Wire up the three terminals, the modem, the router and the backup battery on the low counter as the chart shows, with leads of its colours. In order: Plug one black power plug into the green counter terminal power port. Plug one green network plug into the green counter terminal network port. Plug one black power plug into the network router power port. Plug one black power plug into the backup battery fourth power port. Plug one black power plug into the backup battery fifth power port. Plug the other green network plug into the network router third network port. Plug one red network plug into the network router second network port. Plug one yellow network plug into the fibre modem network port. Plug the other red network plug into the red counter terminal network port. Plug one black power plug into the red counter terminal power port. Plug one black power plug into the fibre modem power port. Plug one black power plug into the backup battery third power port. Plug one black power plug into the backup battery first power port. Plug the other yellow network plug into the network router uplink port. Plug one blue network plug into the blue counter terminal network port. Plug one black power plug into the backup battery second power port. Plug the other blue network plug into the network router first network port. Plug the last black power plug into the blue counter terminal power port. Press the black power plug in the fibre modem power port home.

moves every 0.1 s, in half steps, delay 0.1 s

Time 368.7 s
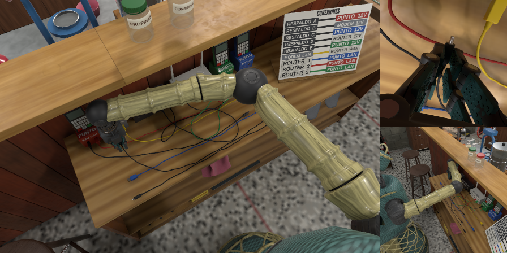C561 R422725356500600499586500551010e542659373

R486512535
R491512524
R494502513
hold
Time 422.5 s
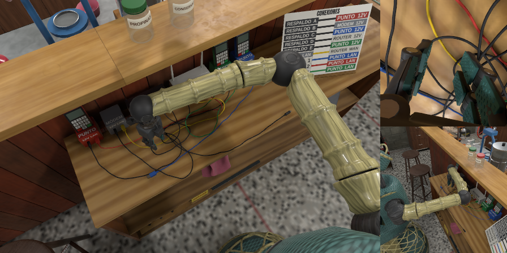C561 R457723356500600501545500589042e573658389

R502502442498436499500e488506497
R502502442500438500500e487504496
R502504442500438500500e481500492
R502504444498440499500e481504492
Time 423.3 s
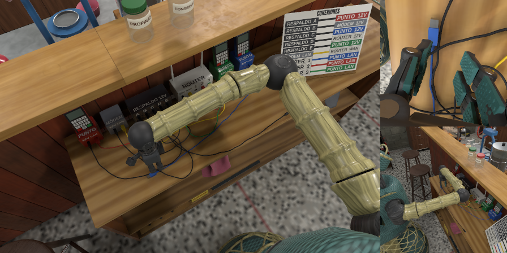C561 R459725333500600500461500592042e567660387

R501500484498480499500
R501504490500490500500
hold
hold
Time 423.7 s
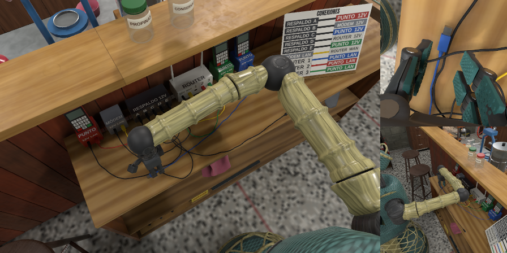C561 R459725330500600500450500587042e565660386

R500498500500500500500
hold
R494500492500500500481
R478504481
R471512477500498500500e468512487
R475526478e470518487
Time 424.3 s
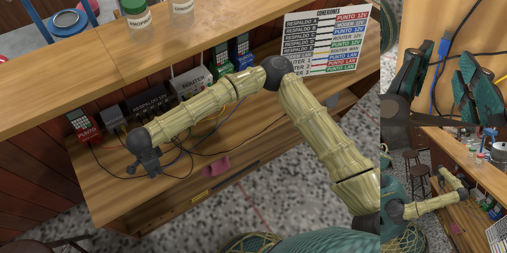C561 R457725328500600500450500587028e563659385

R489534488e483522493
R501534498
R511526505
R519512512
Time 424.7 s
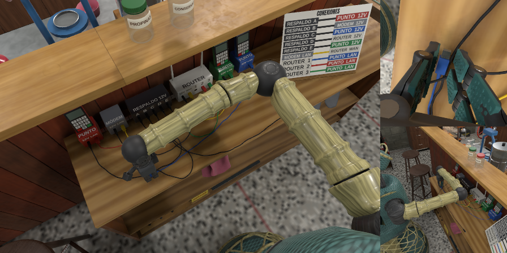C561 R454732326500600500449500586023e559664383

R525504514
R523504513e526506512
R517504507
hold
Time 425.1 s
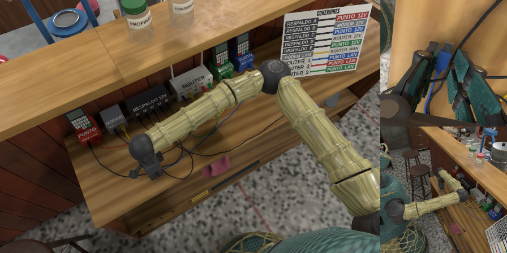C561 R458733328499600500449500586023e564664385

R504504499
R502504499499500498477
hold
hold
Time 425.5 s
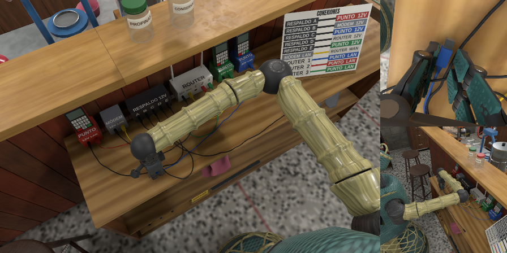C561 R458733329500600500448499586019e564664386

hold
hold
hold
R507486498498504499500
R510466503498506499500e510482503
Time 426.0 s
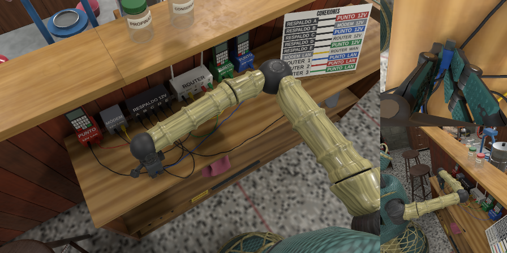C561 R458733329500600500448499586014e564664386

R524450526500516500500e530478511
R537446550501528498500e555476520
R552446571498538499500e572468523
R563450583498544499500e590474526
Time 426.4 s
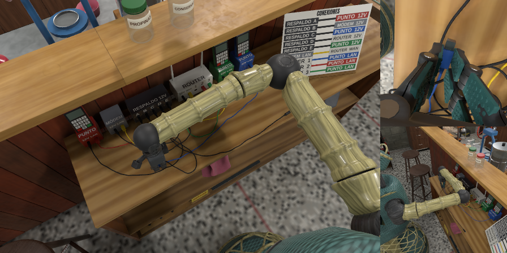C561 R463724335499600500459499591014e572659388

R572458588501550498500e597480524
R578472589501554498500e600486521
R583486587501554498500e603494518
R587494586501556498500e607494512
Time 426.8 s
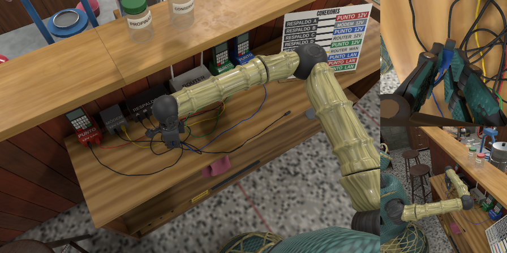C561 R479715354499600500496500600014e593655394

R587502586501558498500e604498507
R583506587501560498500e597502503
R569514593501564498500e581508501
R555522597501566498500e567510499
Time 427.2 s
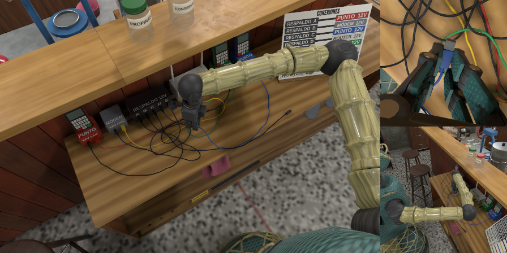C561 R498715373500600500539500592014e616655396

R542528598501564498500e551514498
R530530596502560499500e532516499
R515528590502546501500
R501524582502530501500
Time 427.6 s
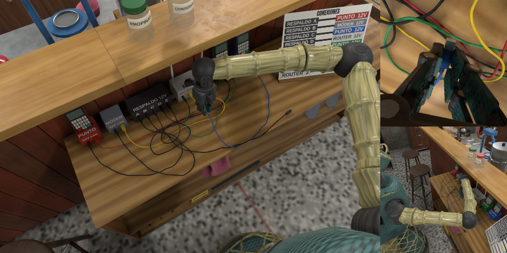C561 R507721395500600499578500562014e628658396

R491520568502514501500
R486514554502504501500e485510502
R487508538e485512502
R491506524
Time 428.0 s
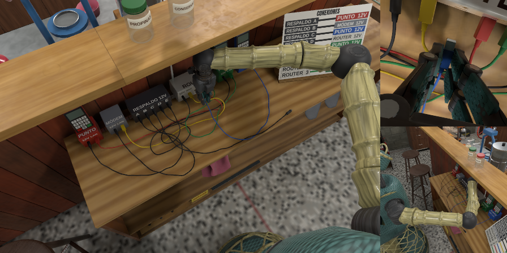C561 R507726411500600499586501550014e626660396

R494502513
R497500503
hold
hold
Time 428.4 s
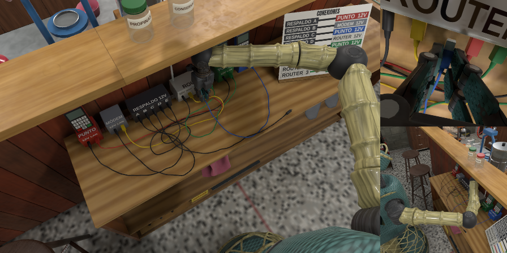C561 R506726415500600500586500551014e625661396

hold
hold
R499498498
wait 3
R490500505500502500500
R482500511
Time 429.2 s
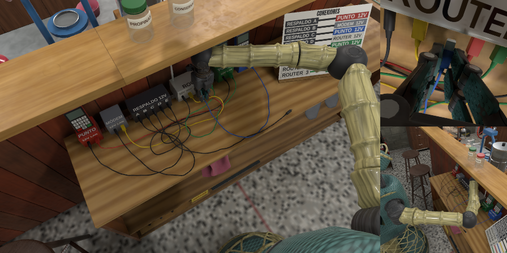C561 R505726415500600500586500551014e624660396

R483500516
R487500517
R491498516
R489500516
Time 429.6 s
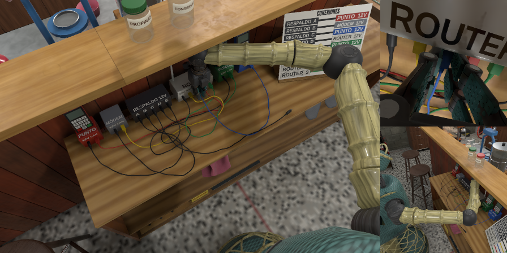C561 R502726418500600499587500550014e620660396

R492500512e489504501
Re496504501
hold
hold
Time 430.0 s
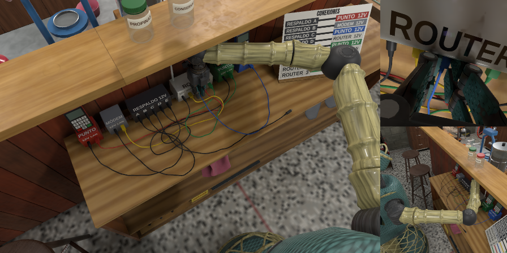C561 R501726419500600499587500550014e619660396

hold
R496500505502500501510
R496500505502500501507
hold
hold
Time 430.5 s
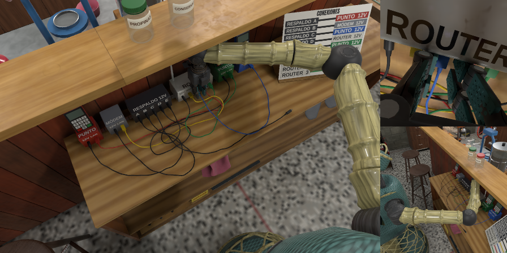C561 R502726419500600499587500550023e620660396

R496500501
R497502495
R501504490
R504502487
